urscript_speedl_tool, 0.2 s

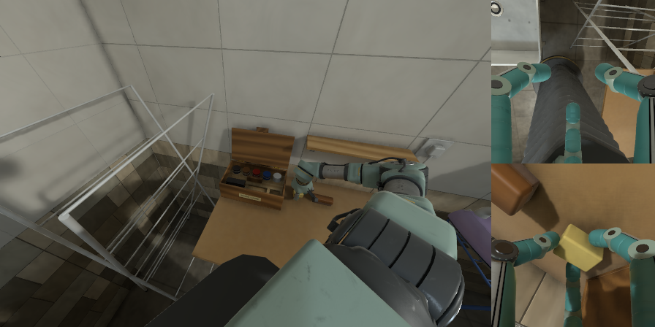R 281 683 529, 17 95 27, -98 15 10, 36, tips 0 -25 146, 25 13 146, -22 13 146. L -425 204 -25, -16 97 20, -29 -24 93, 55, tips 0 35 147, 30 -18 147, -31 -18 147. Base. Head -38 42. Camera 719, 0 67 74, 100 0 0

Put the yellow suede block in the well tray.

speedl(in_tool([0.026, -0.010, -0.032, -0.12, -0.08, -0.39]), a=5) # right
rq_move(217) # right
set_thumb([0.000, 0.000, 0.000]) # right
set_index([0.000, 0.000, 0.000]) # right
set_middle([0.000, 0.000, 0.000]) # right
speedl(in_tool([0.000, 0.000, 0.000, 0.00, 0.00, 0.00]), a=5) # left
rq_move(156) # left
set_thumb([0.000, 0.000, 0.000]) # left
set_index([0.000, 0.000, 0.000]) # left
set_middle([0.000, 0.000, 0.000]) # left
set_base([0.000, 0.000, 0.00])
set_head([0.00, 0.00])
